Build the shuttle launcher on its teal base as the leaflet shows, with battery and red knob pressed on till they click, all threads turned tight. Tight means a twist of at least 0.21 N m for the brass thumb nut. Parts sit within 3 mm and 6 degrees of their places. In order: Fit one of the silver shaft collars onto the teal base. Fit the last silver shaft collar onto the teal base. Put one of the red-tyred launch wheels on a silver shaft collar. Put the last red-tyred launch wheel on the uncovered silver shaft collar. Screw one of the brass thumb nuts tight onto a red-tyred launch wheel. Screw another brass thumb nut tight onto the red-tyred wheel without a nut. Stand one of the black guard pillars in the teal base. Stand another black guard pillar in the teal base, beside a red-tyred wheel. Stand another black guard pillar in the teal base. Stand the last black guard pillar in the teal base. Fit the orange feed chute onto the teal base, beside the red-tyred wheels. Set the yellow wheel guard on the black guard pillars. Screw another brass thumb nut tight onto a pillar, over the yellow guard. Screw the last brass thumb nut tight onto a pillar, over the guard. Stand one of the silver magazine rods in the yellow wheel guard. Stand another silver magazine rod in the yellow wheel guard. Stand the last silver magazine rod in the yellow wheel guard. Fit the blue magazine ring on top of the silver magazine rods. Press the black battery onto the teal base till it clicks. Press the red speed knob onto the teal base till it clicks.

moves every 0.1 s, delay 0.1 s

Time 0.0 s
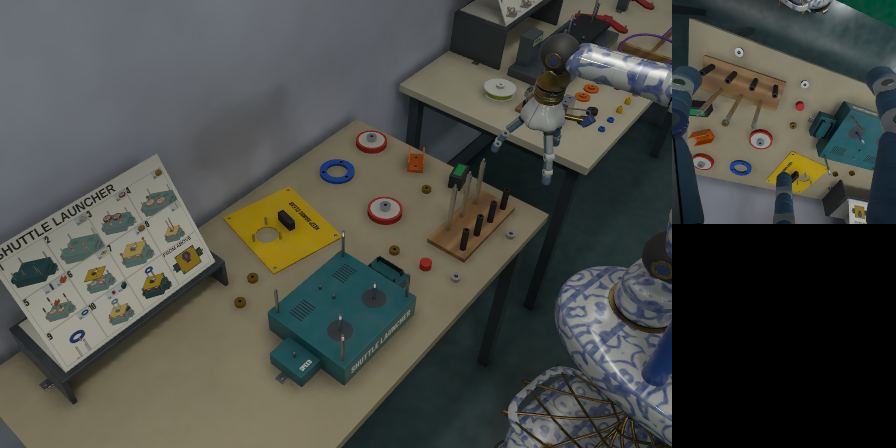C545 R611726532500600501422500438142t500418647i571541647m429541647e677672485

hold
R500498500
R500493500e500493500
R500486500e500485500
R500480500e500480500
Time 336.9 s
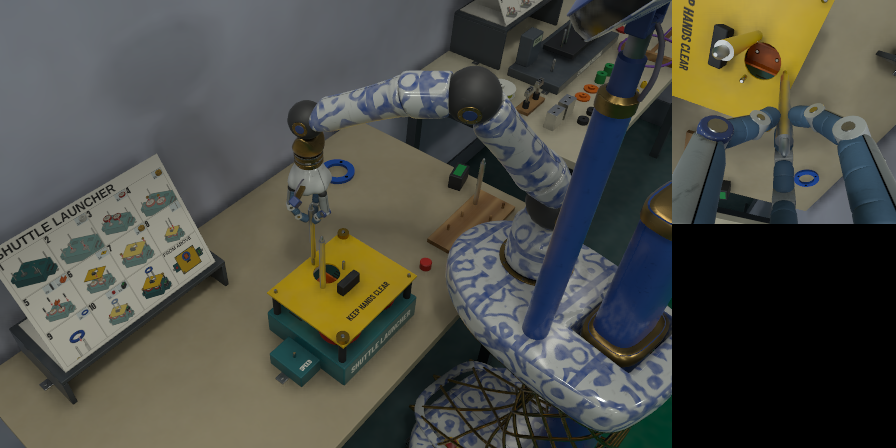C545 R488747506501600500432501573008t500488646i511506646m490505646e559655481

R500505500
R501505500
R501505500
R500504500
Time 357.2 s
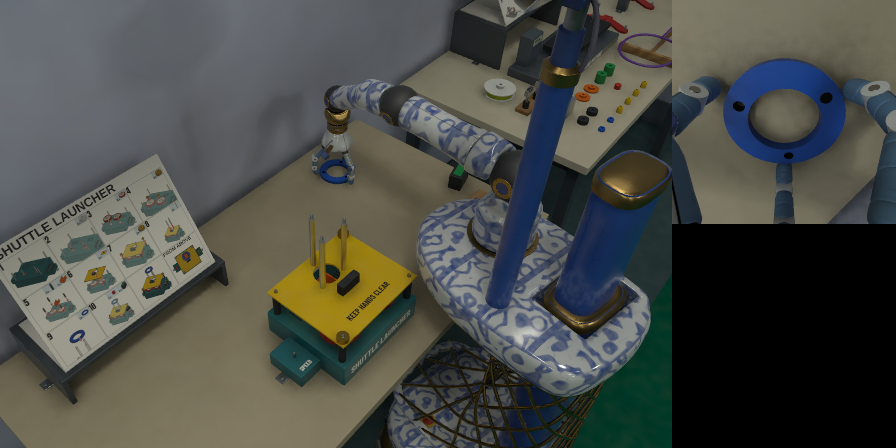C545 R503819633500600500440500580110t500434647i554531646m447531646e540720570

Rt500504500i495497500m505497500
Rt500504500i499500500m501499500
Rt500504500
Rt500504500
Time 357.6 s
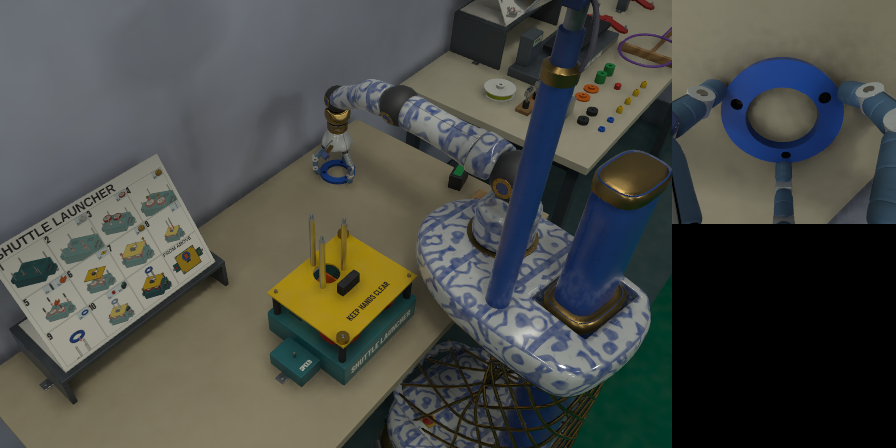C545 R503818633500600500440500580101t500439646i550528646m450528646e540720570

Rt500505500
Rt500501500i498499500m503499500
Rt500504500i492495500m509495500
Rt500508500i486492500m515491500
Rt500511500i483491499m517490499
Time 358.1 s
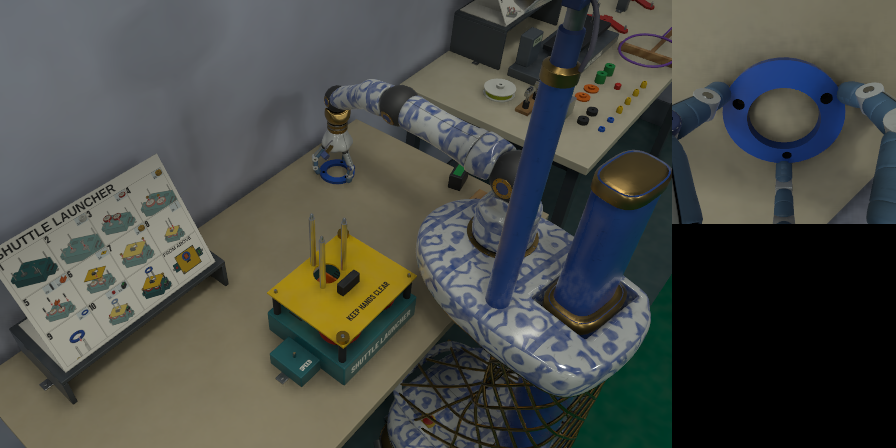C545 R503818633500600500440500580098t500442646i550528646m451528646e540720570

Rt500511500
Ri484493499
Rt500511500
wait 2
R500495500
R500489500
R500483500
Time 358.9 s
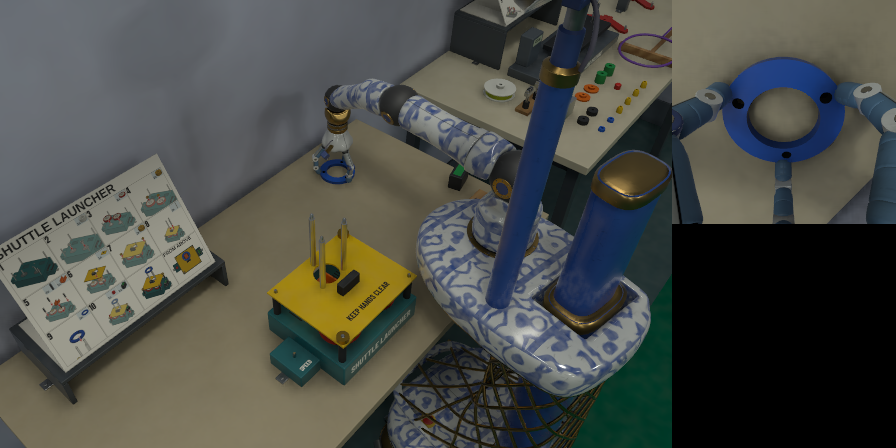C545 R503818633500600500440500580096t500443647i549527646m452527646e539719570

R500482500
R500485500e497490496
R500490500
hold
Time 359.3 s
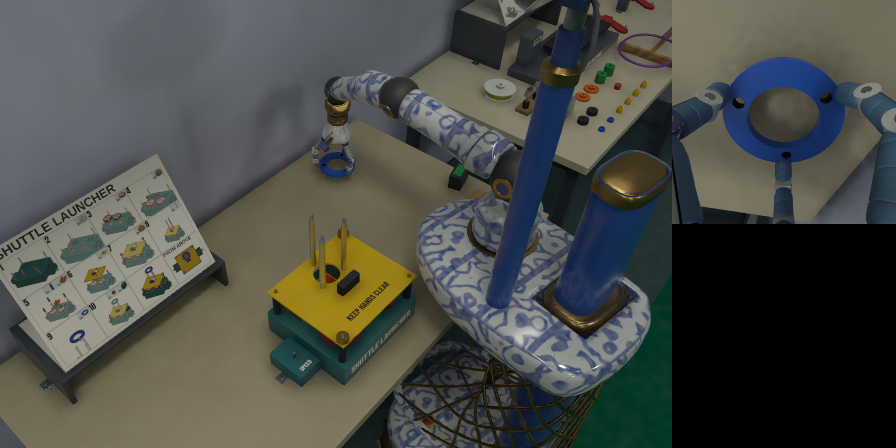C545 R503811633500600500440500580096t500443647i549527646m452527646e539713568

R501498500
Ri484494500m516491499
hold
hold
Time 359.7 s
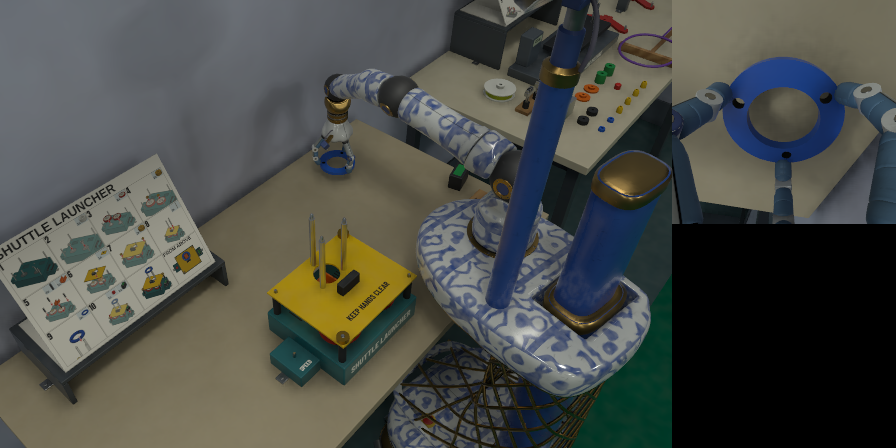C545 R503809633500600500440500580096t500443647i549528647m452527646e539712568

B492500500
B478500500
B467500500
R501498498 B467500500
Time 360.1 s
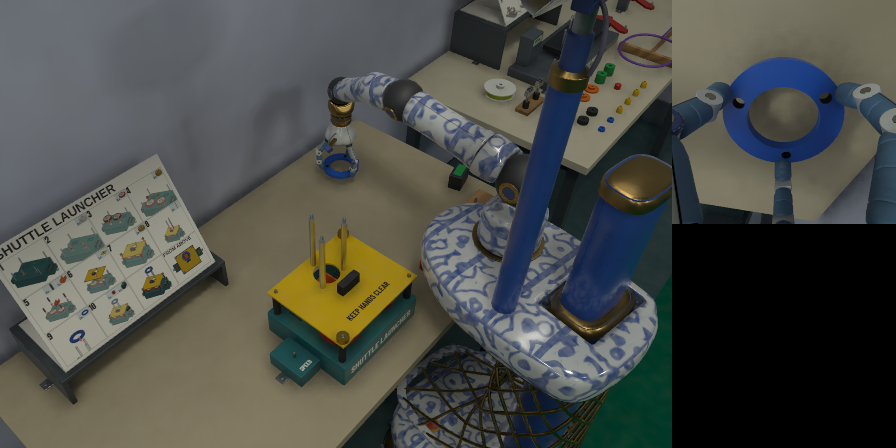C545 R507810628500600500440500580096t500443647i548528647m451527646e541713565

B476500500
B487500500
B486497500
B475494500
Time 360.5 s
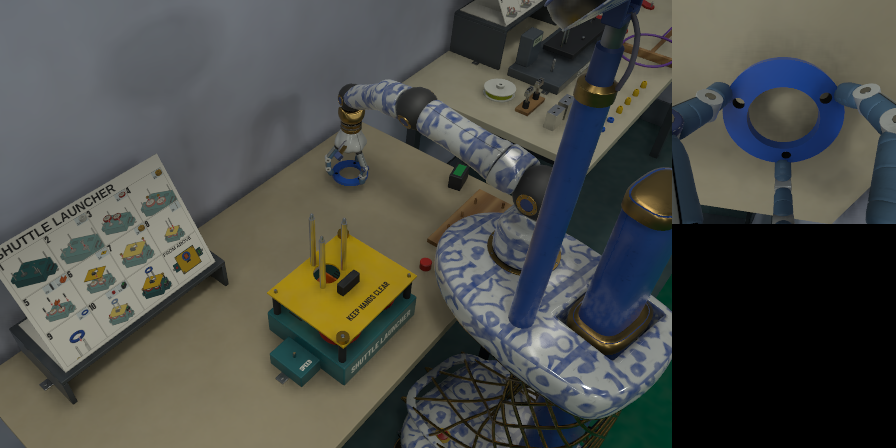C545 R512810620500600500440500580096t500443647i548528647m451527646e548712556

B465492500
B466493500
B478495500
hold
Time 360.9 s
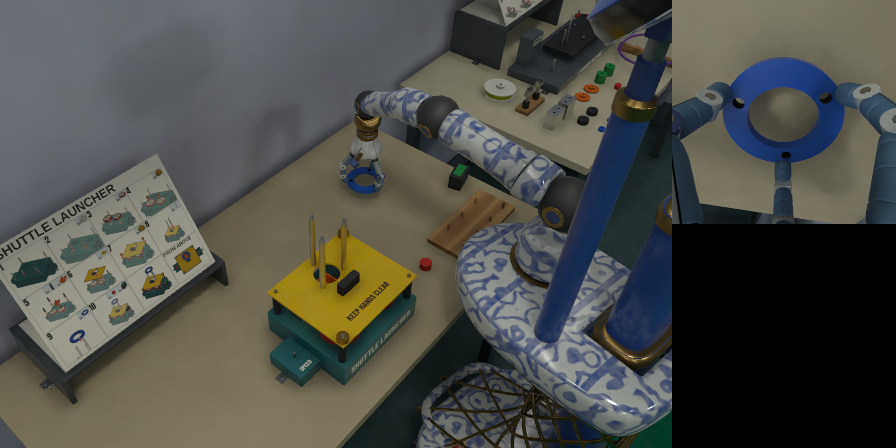C545 R524809611500600500440500580096t500443647i548528647m451527646e558712548

hold
hold
hold
hold
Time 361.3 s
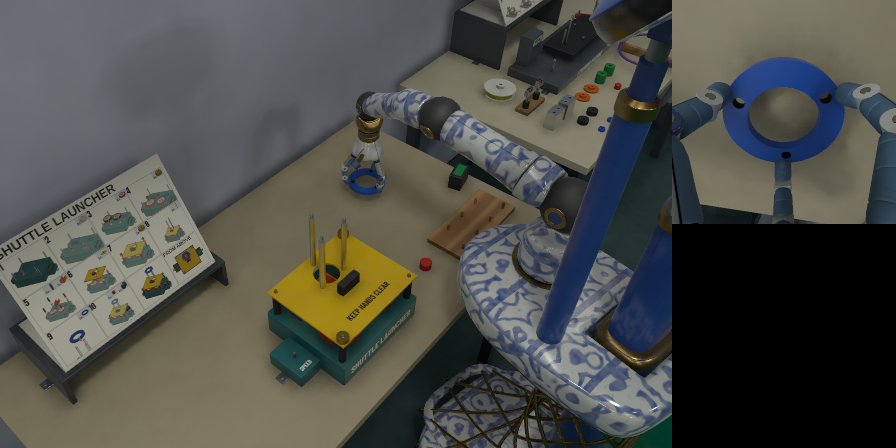C545 R524809611500600500440500580096t500443647i548528647m451527646e560712546

hold
R499493494500498500500
R497485488500496500500
R495474481500493500500
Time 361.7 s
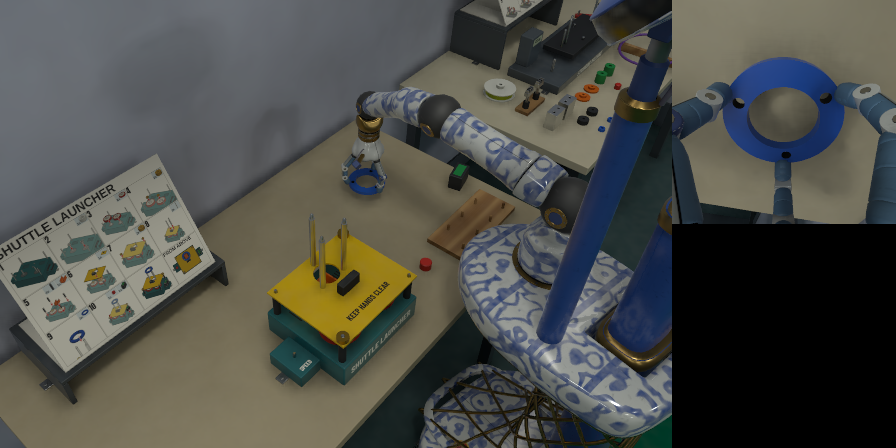C545 R524808609500600500439500579096t500443647i548528647m451527646e560710546

R493466474500490500500
R492461468500488500500
R491457465499486499500
R490455465499486499500
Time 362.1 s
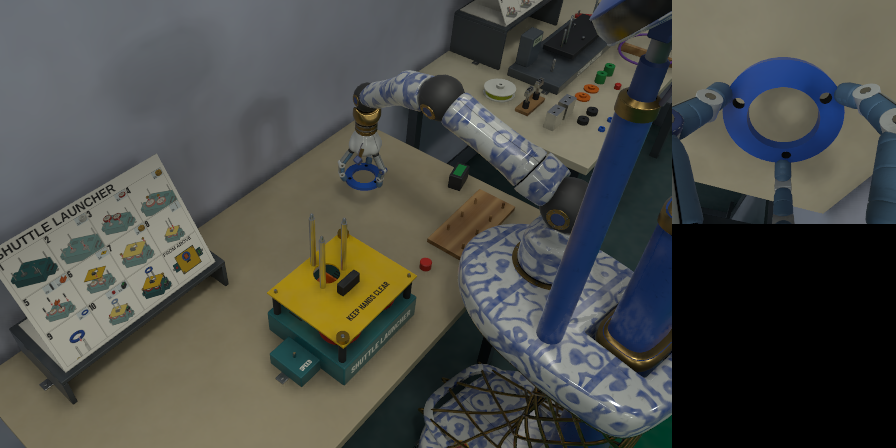C545 R521793597499600501427499568096t500443647i548528647m451527646e557693537

R491456465499487499500
R491456464499487499500
R491457463499486499500
R490460461499486499500
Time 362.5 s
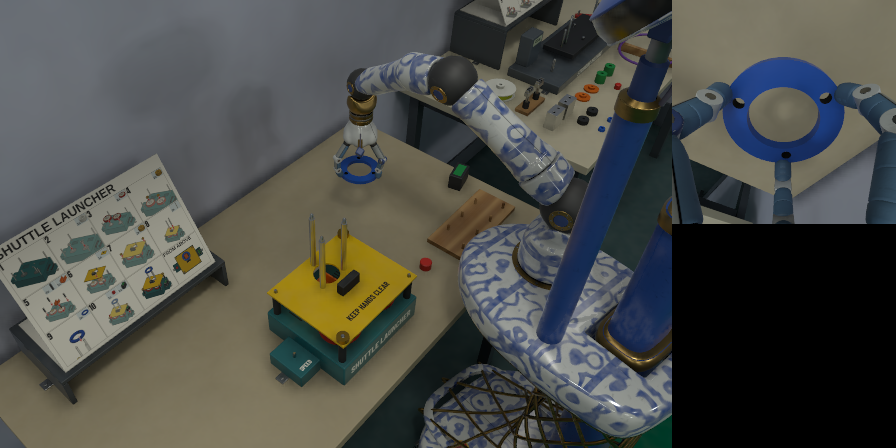C545 R517773582500600501414499552096t500443647i548528647m451527646e559675525

R489463459499486499500e507474470
R489469460499487499500
R490476464500489499500
R492483470500491500500
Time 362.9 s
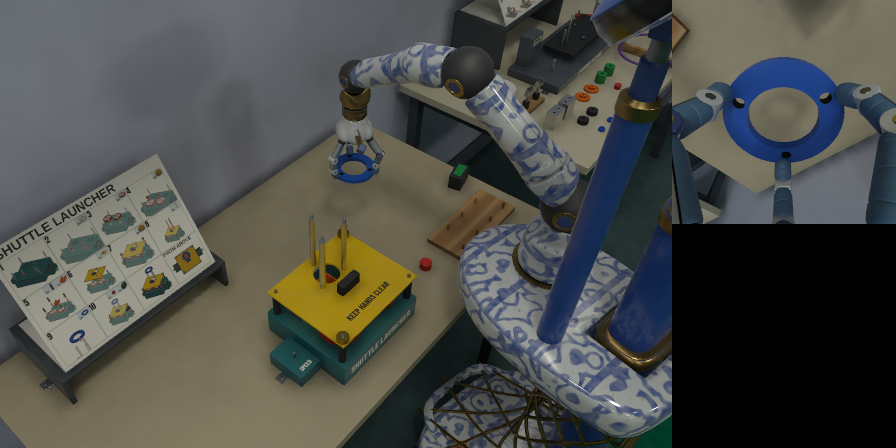C545 R512757562500600501405500531096t500443647i548528647m451527646e564661510

R494488475499493500500
R494489475499494499500
R493487472499493499500
R491484464499490500500
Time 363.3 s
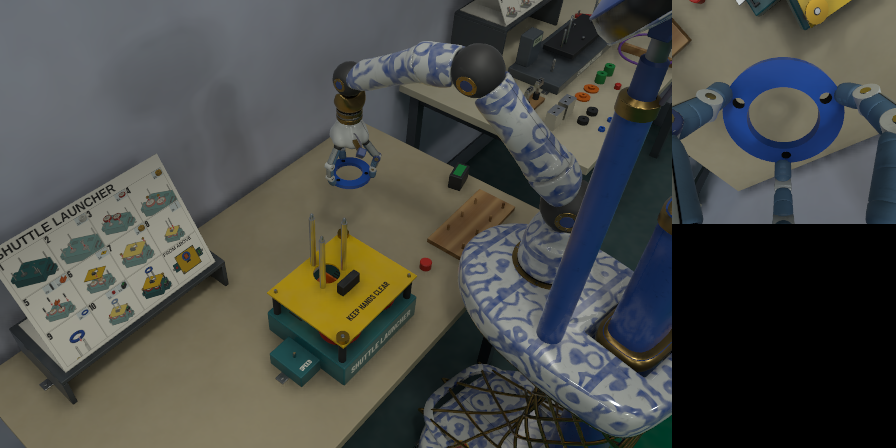C545 R509753552501600500403501522096t500443647i548528647m451527646e566657505

R489481455500488500500
R487480450500487500500t499510500i485494499m517492499
R487479449499487499500
R488479451499487499500
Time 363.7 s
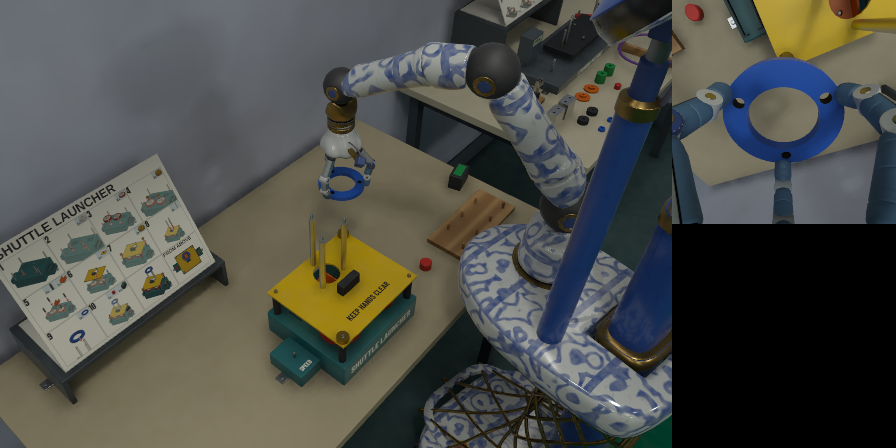C545 R503743529501600500400501501096t500443647i548528647m451527646e571652495

R487479450499487500500
R488483452499487500500
R489486457500488500500
R491493464500491499500
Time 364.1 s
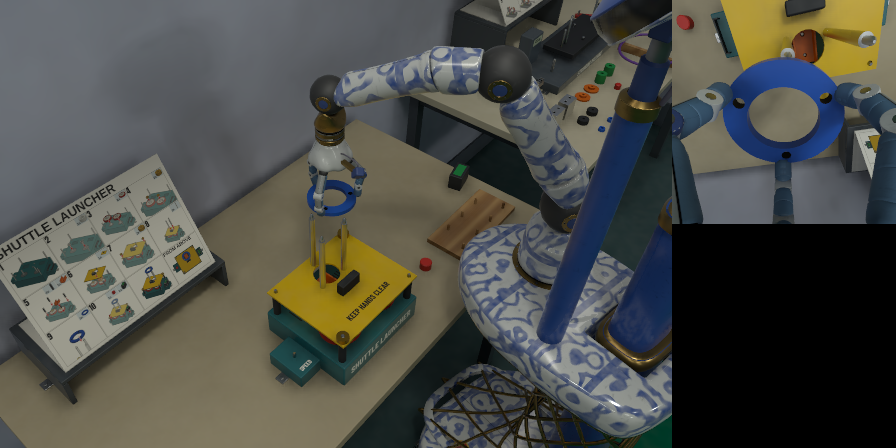C545 R498735508501600500402501482096t500443647i548528647m451527646e573650488

R493500471499493500500
R496506483499496500500
R499508493499498500500
R499505498
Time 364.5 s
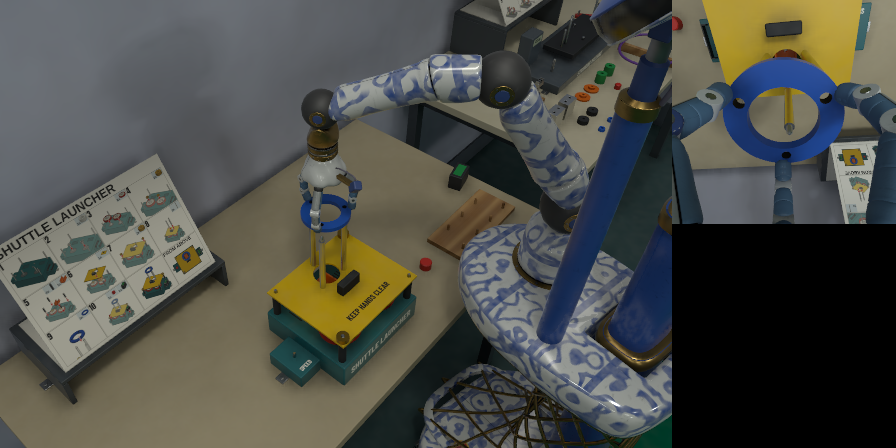C545 R496737499501600500403501475096t500443647i548528647m451527646e572650486

hold
R500500500
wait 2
R501501500
R501503499500500499500
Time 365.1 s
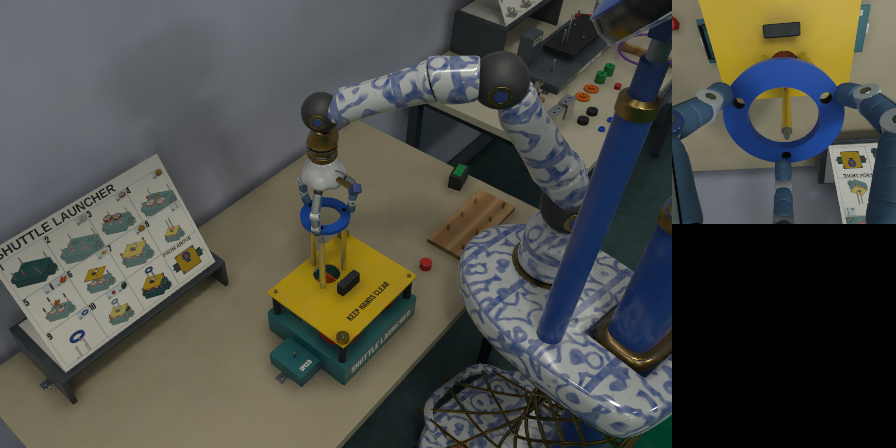C545 R495738499501600499403501475096t500443647i548528647m451527646e571651486

R500504499
R500504499e497502496
R501505499
R501505500
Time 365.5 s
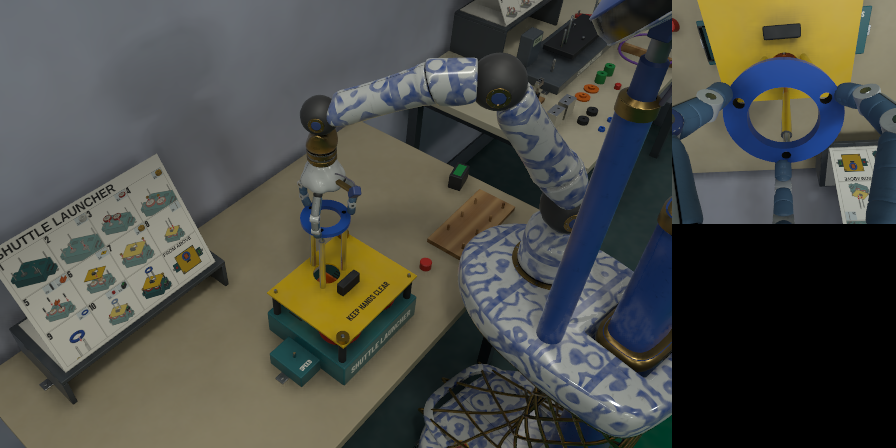C545 R496740499502600499403502475096t500443647i548528647m451527646e570651485

R500504501
R500504500
R500505500
R500505500
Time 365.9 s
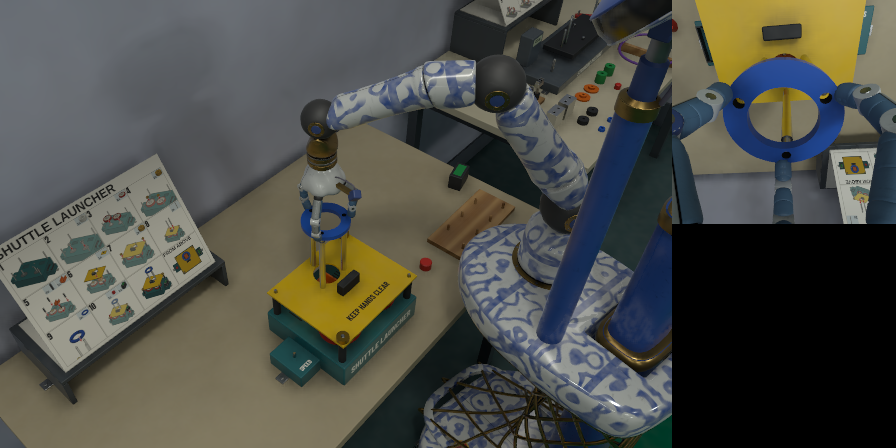C545 R496742499502600499403502475096t500443647i548528647m451527646e570652485

R500504500
R500504500
R500504500
R500503500
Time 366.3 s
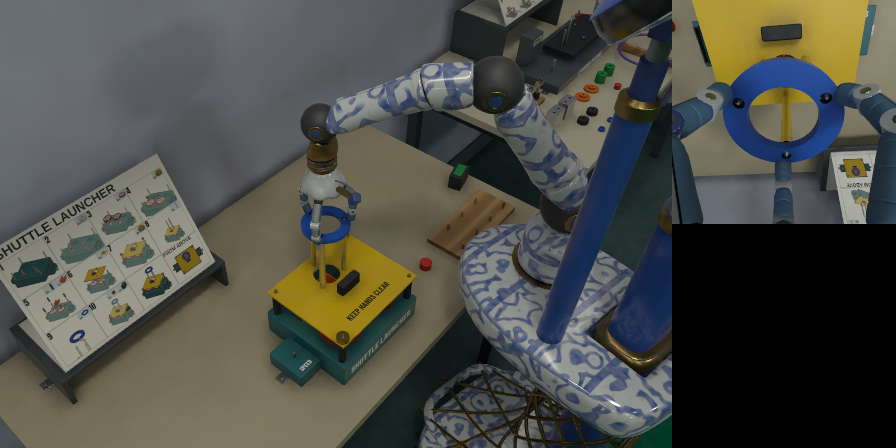C545 R496744499502600499403502474096t500443647i548528647m451527646e569652485

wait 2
Rt499505500i493497500m509496500
R500500500t500501500i500500501m500500501
R500499500t500499500i501500500m499500500
R500498501t500498500i501501500m499500500
